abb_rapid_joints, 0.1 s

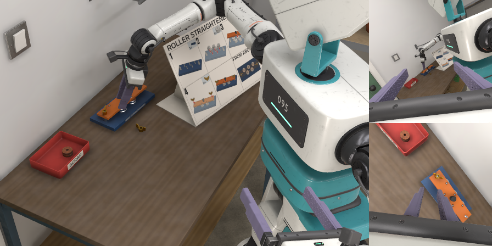R joints 46 93 -57 109 -109 68 28, 416 -543 116, 27 -21 -94, -14 -97 18, 36. L joints -1 57 32 114 -28 91 -65, 287 242 405, -8 -99 -7, -97 9 -23, 128. Torso joints 382. Base. Camera 701 837 1157, -27 -73 -63, -94 34 0
T_ROB_R: MoveAbsJ [46.2,93.1,-56.7,108.7,-109.1,68.3,28.2], vmax, fine, tool0;
T_ROB_R: g_MoveTo 36.3;
T_ROB_L: MoveAbsJ [-0.5,56.7,31.5,114.3,-28.4,91.2,-65.1], vmax, fine, tool0;
T_ROB_L: g_MoveTo 128.0;
Set_torso [382.0];
Set_base [0.0,0.0,0.0];

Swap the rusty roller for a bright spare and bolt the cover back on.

T_ROB_R: MoveAbsJ [45.5,98.2,-57.8,117.2,-110.0,66.9,55.9], vmax, fine, tool0;
T_ROB_R: g_MoveTo 38.3;
T_ROB_L: MoveAbsJ [-0.6,56.7,31.6,114.3,-28.4,91.2,-65.0], vmax, fine, tool0;
Set_base [0.1,0.0,0.0];
